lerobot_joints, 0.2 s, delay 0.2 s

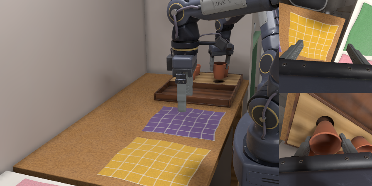R joints 48 19 -5 90 -15 44 11, 340 -611 106, 11 -16 -98, 82 57 0, 69. L joints -23 -14 -13 120 -23 79 23, 280 255 246, 0 0 -100, -12 99 0, 110. Torso joints 481. Base. Camera 59 1080 550, 37 -87 -32, -93 -38 -5
{"right_j1.pos": 47.6, "right_j2.pos": 19.5, "right_j3.pos": -4.9, "right_j4.pos": 89.9, "right_j5.pos": -15.4, "right_j6.pos": 44.0, "right_j7.pos": 11.0, "right_grip.pos": 63, "left_j1.pos": -23.4, "left_j2.pos": -13.8, "left_j3.pos": -12.8, "left_j4.pos": 119.6, "left_j5.pos": -22.9, "left_j6.pos": 78.8, "left_j7.pos": 23.3, "left_grip.pos": 100, "t1.pos": 480.9, "forward.pos": 0.0, "left.pos": 0.0, "turn_left.pos": 0.0}

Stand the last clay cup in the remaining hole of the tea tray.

{"right_j1.pos": 48.2, "right_j2.pos": 22.9, "right_j3.pos": -5.5, "right_j4.pos": 91.6, "right_j5.pos": -15.6, "right_j6.pos": 38.7, "right_j7.pos": 11.3, "right_grip.pos": 52, "left_j1.pos": -23.4, "left_j2.pos": -13.8, "left_j3.pos": -12.8, "left_j4.pos": 119.6, "left_j5.pos": -22.9, "left_j6.pos": 78.8, "left_j7.pos": 23.3, "left_grip.pos": 100, "t1.pos": 480.9, "forward.pos": 0.1, "left.pos": -0.1, "turn_left.pos": 0.0}
